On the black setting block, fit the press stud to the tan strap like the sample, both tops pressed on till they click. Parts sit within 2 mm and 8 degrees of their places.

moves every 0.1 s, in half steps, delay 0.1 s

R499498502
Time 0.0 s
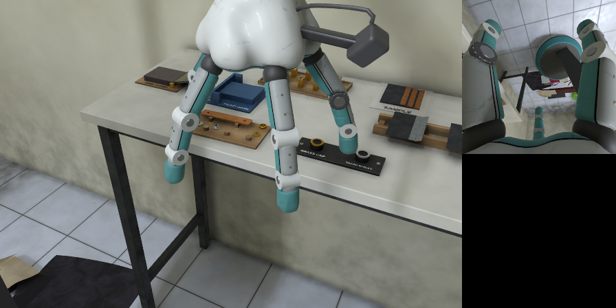C535 R504555332500600500400500507158t500410647i585472647m553573647r447573647l415472647e427429351

Ri502499499l498499499
Ri510497495l490497495
Ri519494489l481494489
Ri518494489l482494489
Ri516495489l484495489
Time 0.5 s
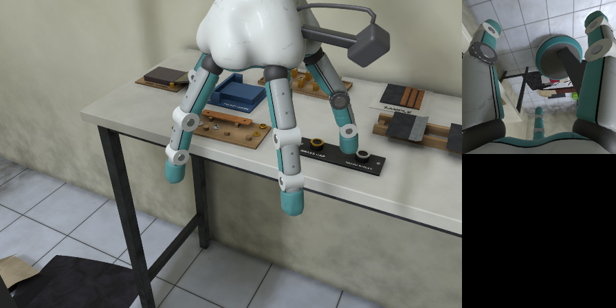C535 R504555332500600500400500507158t500410647i601467638m553573647r447573647l399467638e427429351

Ri512496491l488496491
Ri507498494l493498494
Ri504499496l496499496
hold
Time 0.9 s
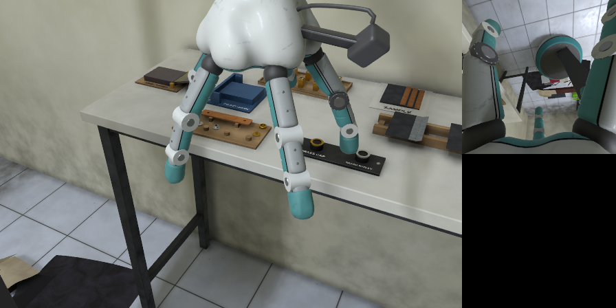C535 R504555332500600500400500507158t500410647i611464631m553573647r447573647l389464631e427429351

B500495500
B500485500
B500474500
B500469500
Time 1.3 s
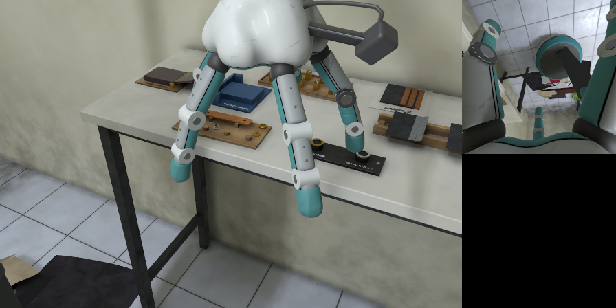C535 R507555331500600500400500507158t500410647i612464629m553573647r447573647l388464629e430429351

B500474499
R499500502 B500487499
hold
hold
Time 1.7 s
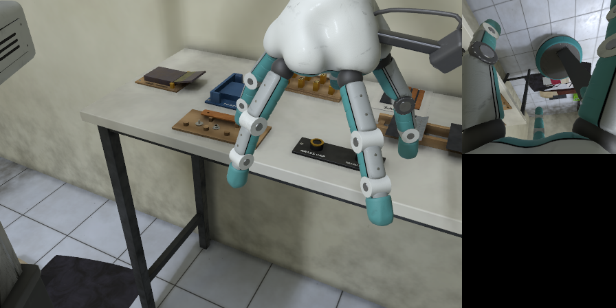C535 R518556330499600500400499507158t500410647i613464629m553573647r447573647l387464629e440429350

hold
hold
hold
hold
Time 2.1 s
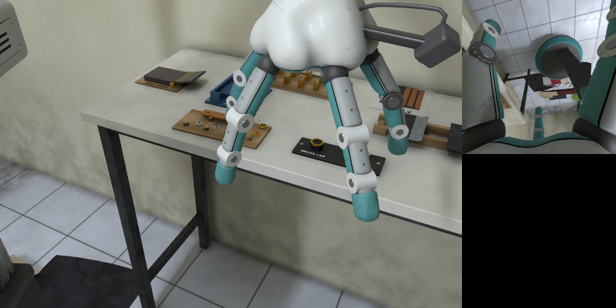C535 R516555330500600500400500507158t500410647i613464629m553573647r447573647l387464629e439429350

hold
hold
R495498506501506498500t500502500m499499500r501499500
R493498512501512498500t500505500m497496500r503496500
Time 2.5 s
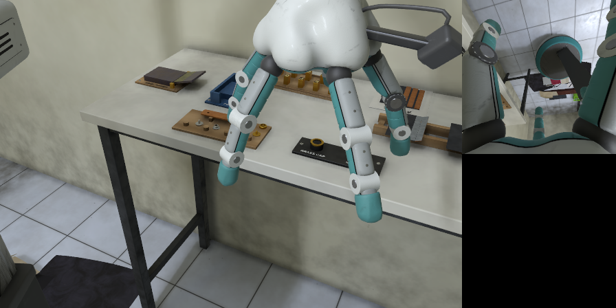C535 R516555331500600500400500508158t500410647i613464629m553573647r447573647l387464629e439429350

R493498510501510498500t500508500m495493500r505493500
Rt500510500m494492500r506492500
Rt500510500m494492500r506492500
Rt500508500m494491500r506491500
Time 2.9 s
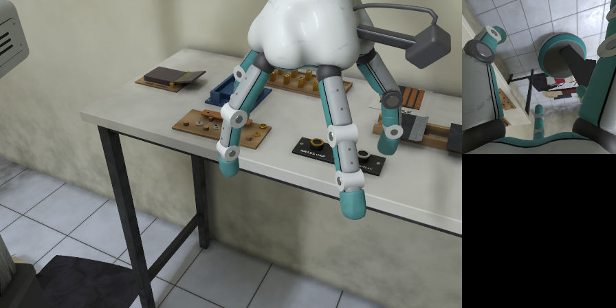C535 R515555332501600501401501513140t500422647i613464629m546563647r454563647l387464629e438428351

Rt500506500m494491500r506491500
Rt500505500m494491500r506491500
Rt500506500m494491500r506491500
Rt500507500m493491500r507491500
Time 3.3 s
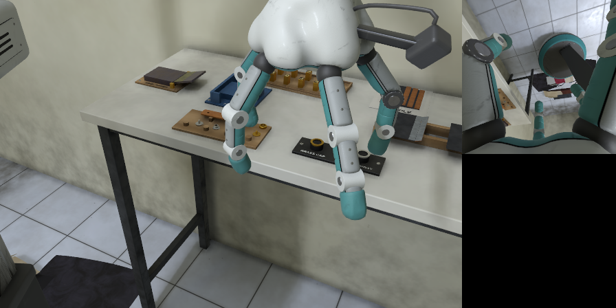C535 R515555332501600501401501513118t500430647i613464629m539553647r461553647l387464629e438428351

Rt500508500m493491500r507491500
R498498503t500508500m493491500r507491500
Rt500508500m493491500r507491500
Rt500508500m493491500r507491500
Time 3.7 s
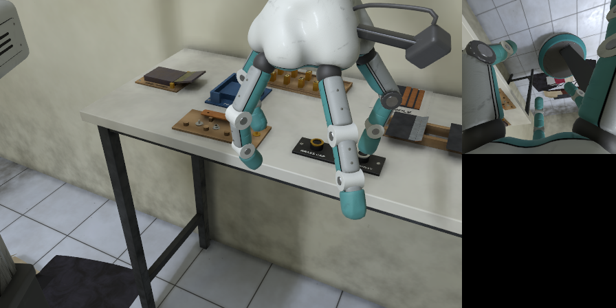C535 R515555332501600501401501513094t500439647i613464629m531542647r469542647l387464629e438428351

Rt500508500m493490496r507490496
Rt500509499m493490491r507490491
Rt500510499m493491488r507491488
Rt500511498m494492489r506492489
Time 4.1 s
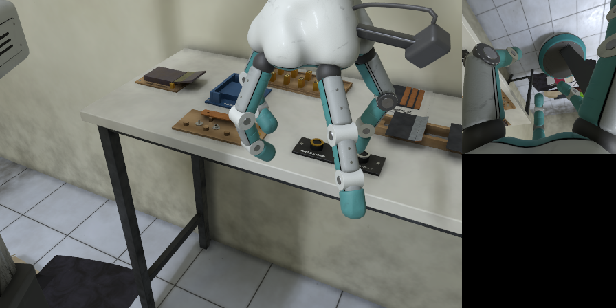C535 R515555332501600501401501513066t500450646i613464629m522530639r478530639l387464629e438428351

Rt500511495m494492494r506492494
Rt500511491m494491497r506491497
Rt500510488m494492499r506492499
Rt500510491m494491499r506491499
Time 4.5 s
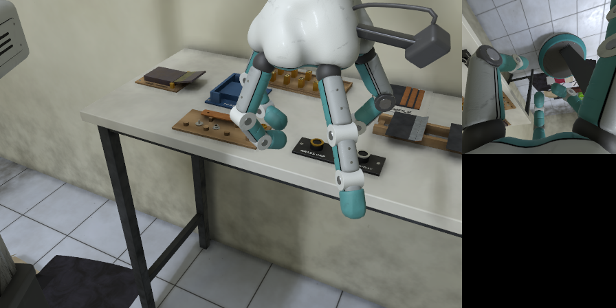C535 R515555332501600501401501513041t500465637i613464629m515520633r485520633l387464629e438428351

Rt500510495m497496500r503496500
Rt500509499m497496500r503496500
Rt500507500
Rt500505500
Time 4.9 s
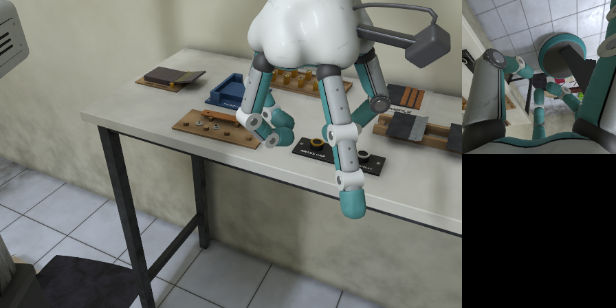C535 R515555332501600501401501513026t500475633i613464629m511515633r489515633l387464629e438428351

Rt500506500
Rt500505500
R497498508500496500500t500501499m499499499r501499499
R493498520499490502500t500504496i499500501m497495497r503495497l501500501
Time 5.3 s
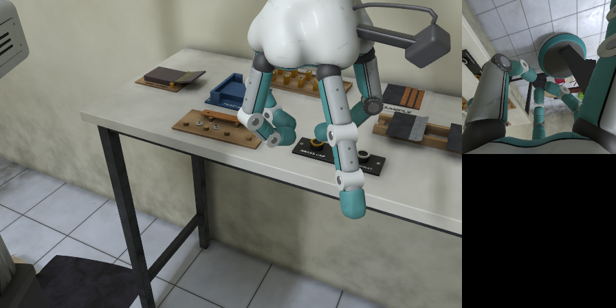C535 R515555332501600501401501513020t500481633i613464629m510514633r490514633l387464629e438428351

R485500536497482500500t500501500i500500501m500499500r500499500l500500501
R480502553497472500500t500505498i499500501m498497498r502497498l501500501
R478502561500466500500t500500502i501500500m501502501r499502501l499500500
R477504566500464500500m501502501r499502501
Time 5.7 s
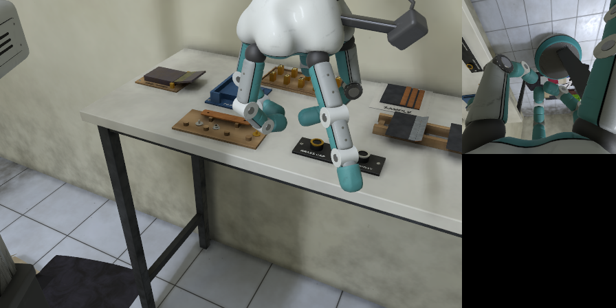C535 R512556340500600500400500497014t500484631i612464630m509511631r491511631l388464630e437427354

R476506567500464500500
R476506567500462500500
R476508567502462501500
R476510567502462501500
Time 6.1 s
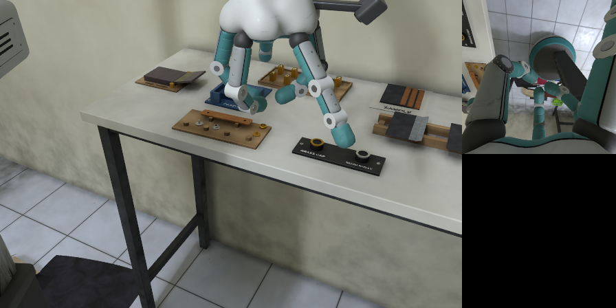C535 R507557356500600500406500467017t500483632i613463629m510513632r490513632l387463629e433425359

R476512567500464500500
R476512567501464498500
R477512566501462498500
R476512565502462501500
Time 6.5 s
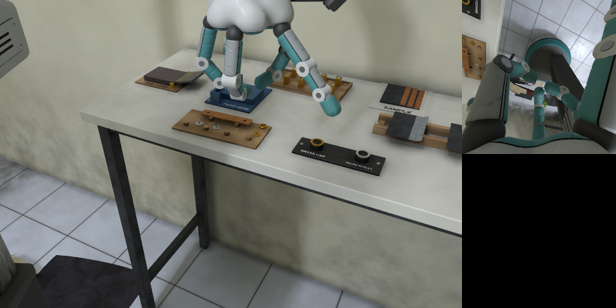C535 R502560370500600500419500442017t500483632i613463629m510513632r490513632l387463629e431424364

R477514566502464501500
R476516567502464501500
R474516566500462500500
R476516565500462500500
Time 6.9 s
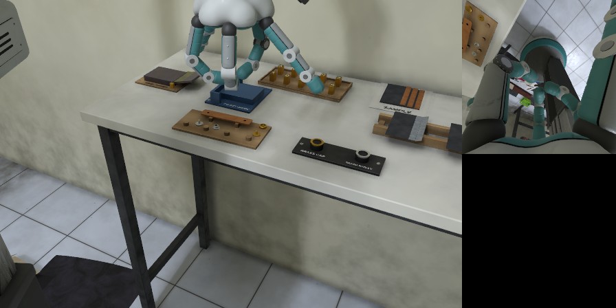C535 R497564384500600499438499422017t500483632i613463629m510513632r490513632l387463629e432425369

R477518566501464498500
R477518566503464500500
R477520566502462501500
R476520565502462501500
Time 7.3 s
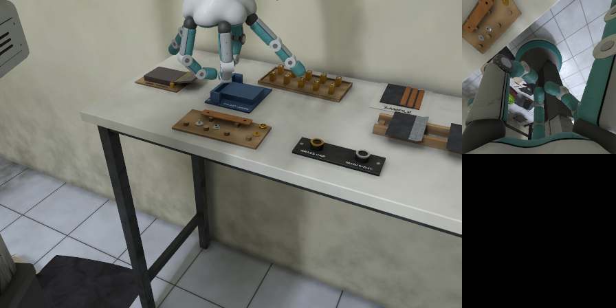C535 R493567397500600500458500409017t500483632i613463629m510513632r490513632l387463629e432426373

R476520565500464500500
R477520566500464500500
R477522566502462501500
R477524566503462500500
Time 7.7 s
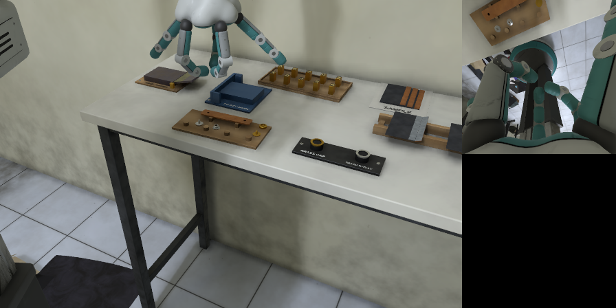C535 R488572411500600499485499401017t500483632i613463629m510513632r490513632l387463629e434428380

R477524563503464500500
R476524565500464500500
R476526565500464500500
R477530566502462501500
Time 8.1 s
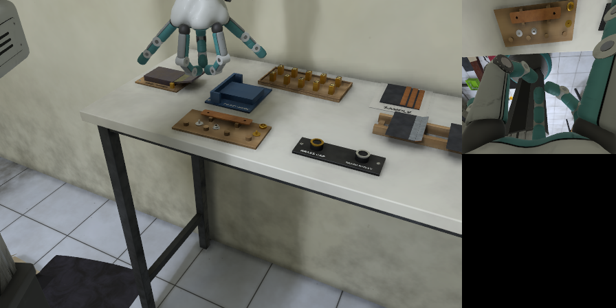C535 R483578427500600499515499401017t500483632i613463629m510513632r490513632l387463629e437432391

R479532560502466501500
R482534549501472498500
R486530535501478498500
R492522517
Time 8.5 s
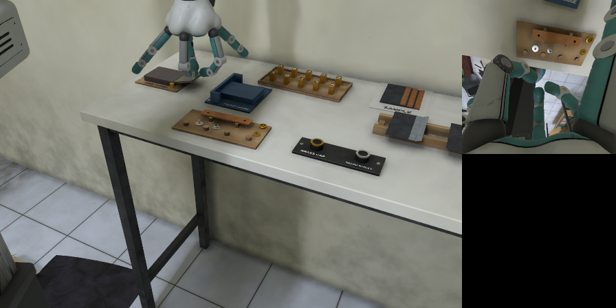C535 R480585437500600499535499406017t500483632i613463629m510513632r490513632l387463629e438436398

R498512503502496501500
R498506499
hold
hold
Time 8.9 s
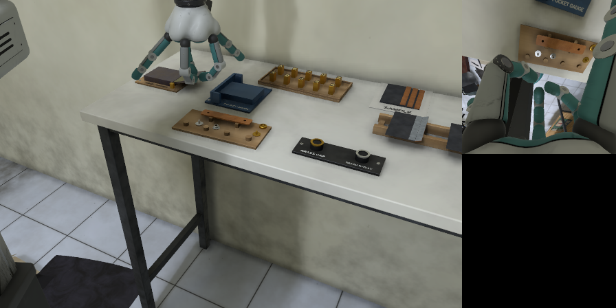C535 R479587439500600500538500408017t500483632i613463629m510513632r490513632l387463629e440439401

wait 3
R499498494
hold
R501496496
hold
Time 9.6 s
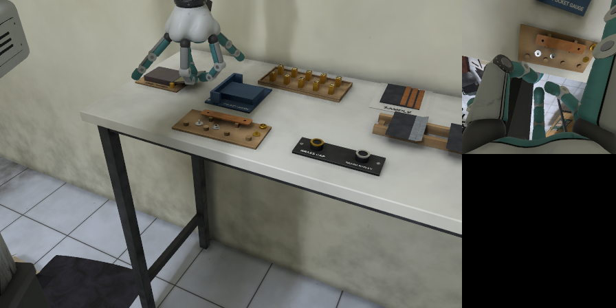C535 R479587438500600500538500408017t500483632i613463629m510513632r490513632l387463629e440439400

R500498497
Rm494492500r506492500
Rm493491500r507491500
Rm493491500r507491500
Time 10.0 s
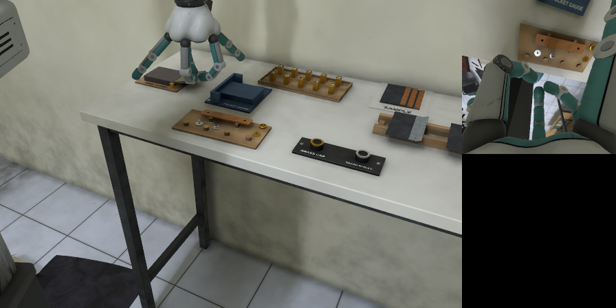C535 R479587438500600500538500408010t500483633i613463629m507509633r493509633l387463629e440439400

Rm493491500r507491500
Rm495495501r506495501
Rm496498503r504498503
Rm497502504r503502504
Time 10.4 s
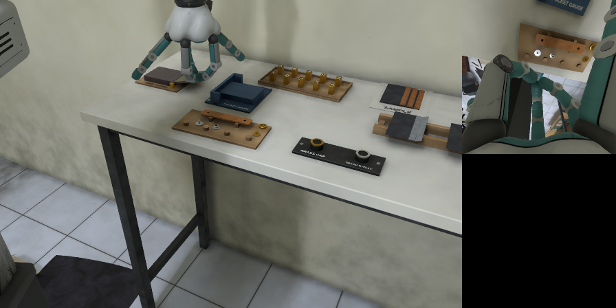C535 R479587438500600500538500408005t500483633i613463629m506503639r494503638l387463629e440439400

Rm498503505r501504505
Rm499504505r501504505
Rm500504505r500505505
Rm500503503
Rm500502502r500502502
hold
R498500499
R498512503
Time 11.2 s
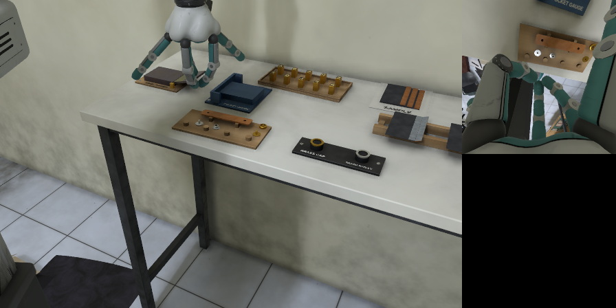C535 R479587438500600500538500408012t500483633i613463629m508510647r492510647l387463629e440439400

R497526508
R497542508
R496556505
R498564503
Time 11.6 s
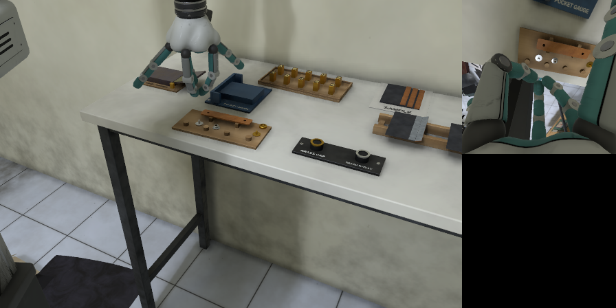C535 R479596440500600500538500407012t500483633i613463629m508510647r492510647l387463629e443444405

R499564502
R498556499
R498544496
R500528497
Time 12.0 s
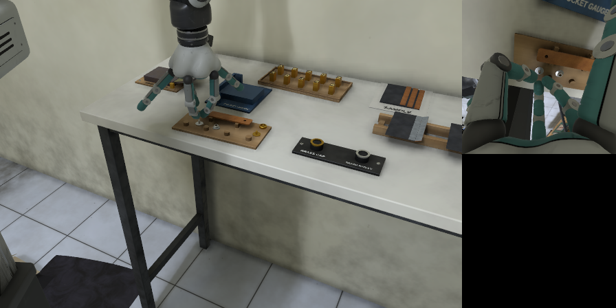C535 R479608440500600500538500408012t500483633i613463629m508510647r492510647l387463629e449453411

R498514499
R498504499
hold
R497498500
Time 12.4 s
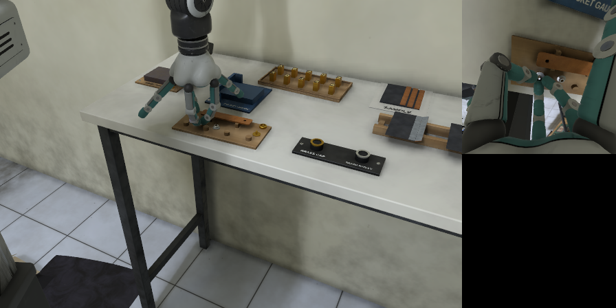C535 R479610440500600500538500408012t500483633i613463629m508510647r492510647l387463629e449455411

R496498505
R493498510
R490500513
R490498513
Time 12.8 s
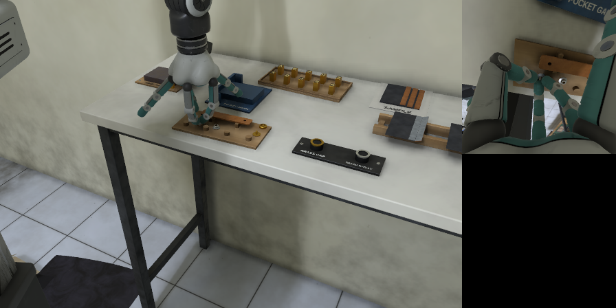C535 R478610442500600500538500408012t500483633i613463629m508510647r492510647l387463629e449455412

R493498510
R496496505m499499499
hold
R498488499
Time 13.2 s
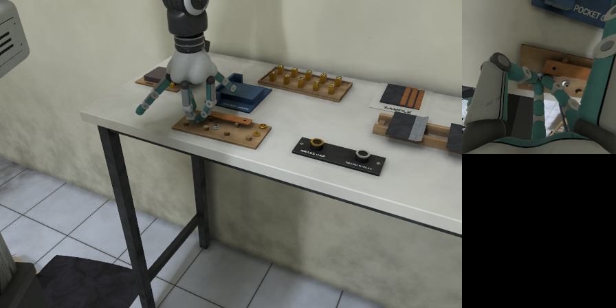C535 R477610444500600500538500408012t500483633i613463629m507510647r492510647l387463629e448455413

R500480497
R500474497
R500474497
R498482499
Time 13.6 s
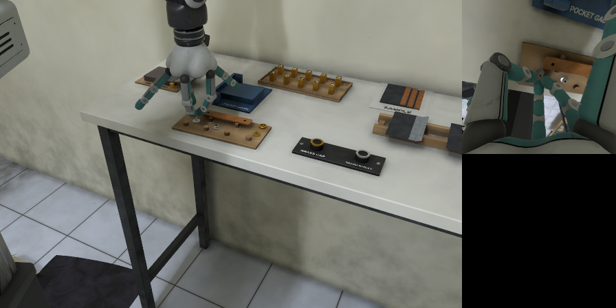C535 R477606444500600500538500408012t500483633i613463629m507509646r492510647l387463629e447452412

R498492499
hold
hold
R500492497t500489505i499500501m501502485r499501485l501500501
R500486497t500487505i496501503m498498480r502497480l504501503
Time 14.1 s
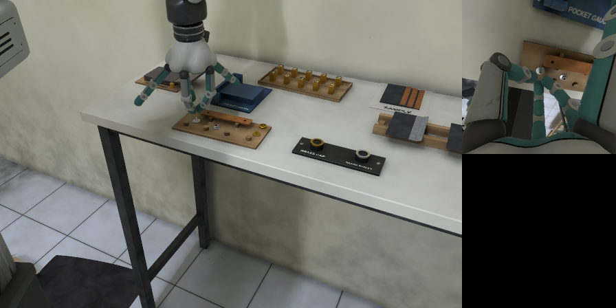C535 R477605444500600500538500408012t500483633i613463629m507509646r492510647l387463629e446451411

R500484497t500483503i499500500m503505489r497505488l501500500
R500486497t500493497
R501492496t500501495
R501496496t500507496
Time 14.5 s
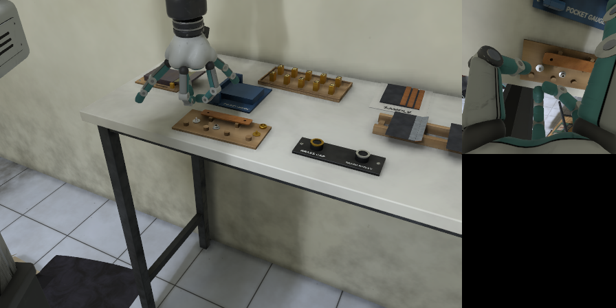C535 R477602444500600500538500408026t500468635i611464630m509512632r491512632l389464630e445449410

R499500494t500509499l499500500
R499504494t500508500i501500500
R500508497t500507500
R500508497t500506499
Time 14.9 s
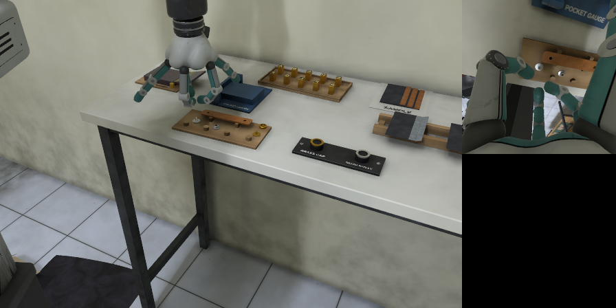C535 R477603443500600500538500408022t500476633i613463629m510513632r490514632l386463628e445449410

Rt500504497i498500502m498498498r502497498l501500501
Rt500508494i496501504m495494495r505493495l503501503
R498500499t500500501i499500500m501500500r500501500l500499500
Rt500503500i499500501m499498499r501499499l501500501
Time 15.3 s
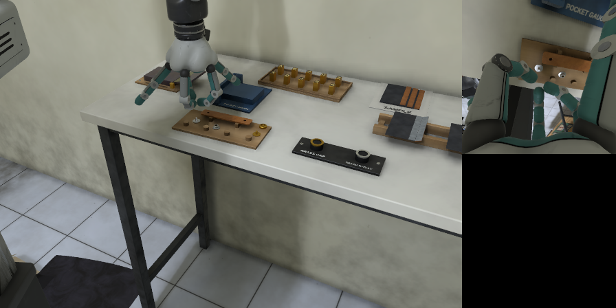C535 R477604443500600500538500408014t500483630i612463630m508512631r491511631l388464630e446450410

Rt500498504i502499498m503504503r498504503l499500499
Rl499500499
Ri501500499
R500508497r499501501l498499498
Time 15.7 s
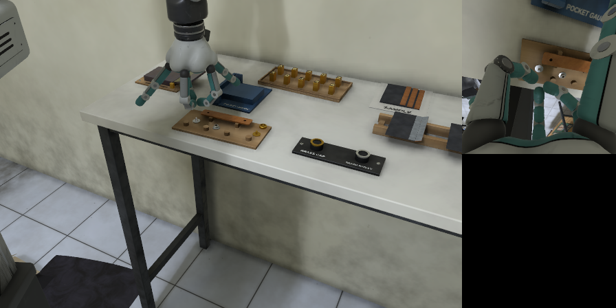C535 R477604443500600500538500408016t500484633i613463629m510513632r491513632l389464631e446450410

R498520496
R500532497
R500538497i502499498l499500499
R498536496
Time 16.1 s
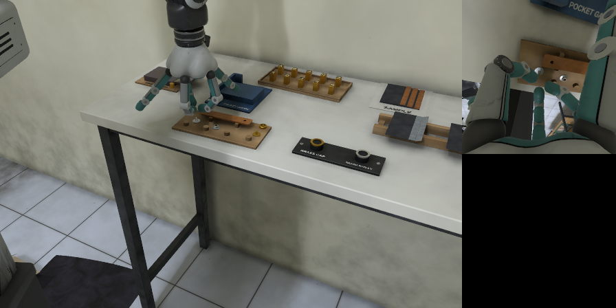C535 R477609443500600500538500408017t500483633i611464631m510514633r490514632l387463629e448455413

R498528499
R498518499i501500499
R498510499l498499498
hold
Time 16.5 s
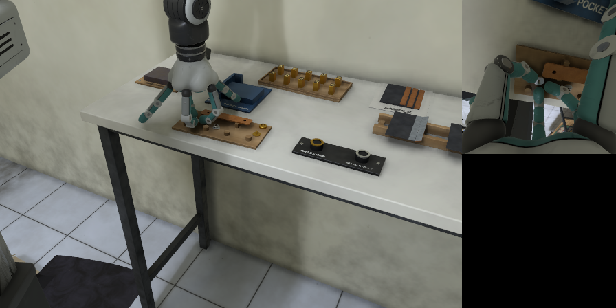C535 R477615443500600500538500408017t500483633i613463629m510514633r490514633l389464631e450458414

hold
Rl499500499
Ri502499498
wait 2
Rt500504500i501500499m498497500r502497500
